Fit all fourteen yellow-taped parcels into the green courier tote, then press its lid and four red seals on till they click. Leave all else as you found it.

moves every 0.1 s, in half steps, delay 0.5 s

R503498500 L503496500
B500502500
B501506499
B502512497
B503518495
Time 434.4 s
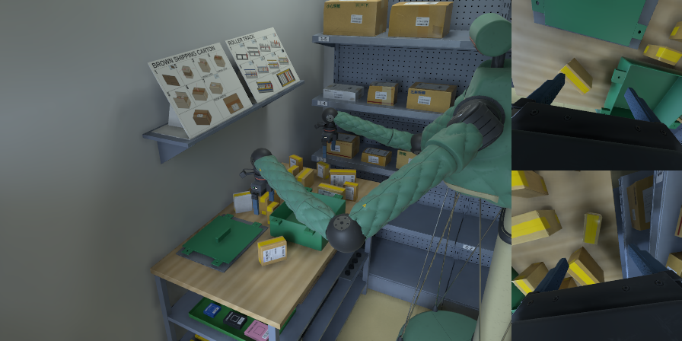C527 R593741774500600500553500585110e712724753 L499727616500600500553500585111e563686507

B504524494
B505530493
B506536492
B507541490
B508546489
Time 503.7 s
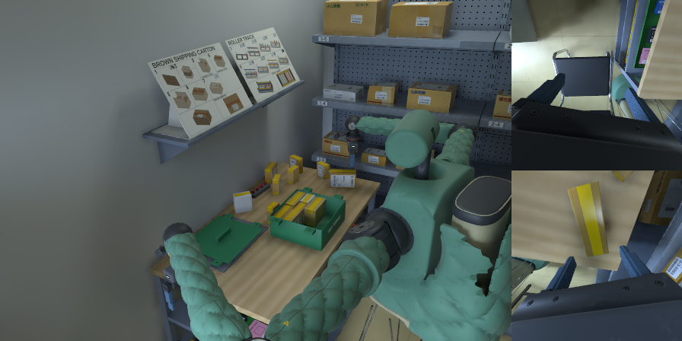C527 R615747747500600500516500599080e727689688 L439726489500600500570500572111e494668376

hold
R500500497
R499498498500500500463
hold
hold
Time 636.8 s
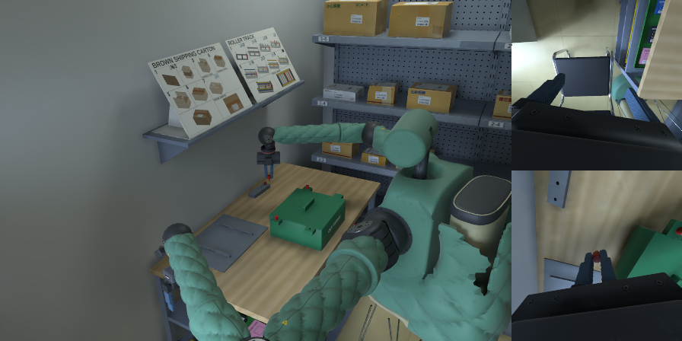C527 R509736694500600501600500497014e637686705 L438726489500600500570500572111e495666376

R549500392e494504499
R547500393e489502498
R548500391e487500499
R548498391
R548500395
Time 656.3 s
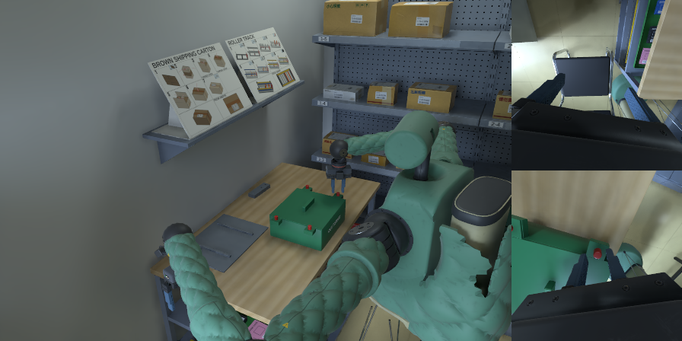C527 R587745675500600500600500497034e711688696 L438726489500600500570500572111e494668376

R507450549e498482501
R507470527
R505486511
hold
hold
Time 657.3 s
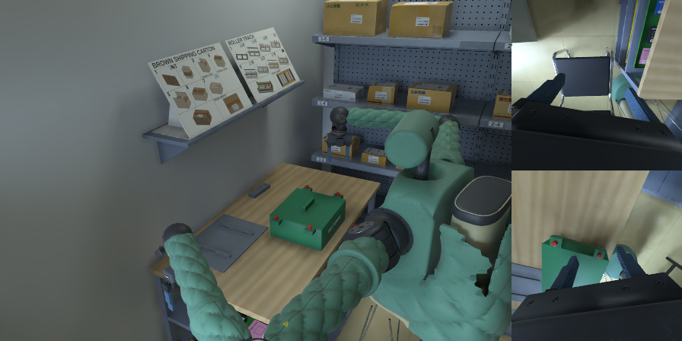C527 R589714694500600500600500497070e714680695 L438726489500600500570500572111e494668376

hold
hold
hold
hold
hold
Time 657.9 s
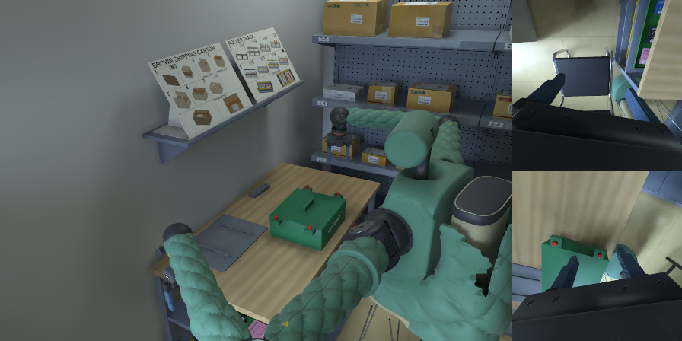C527 R589714694500600500600500497070e714680695 L438726489500600500570500572111e494668376

done
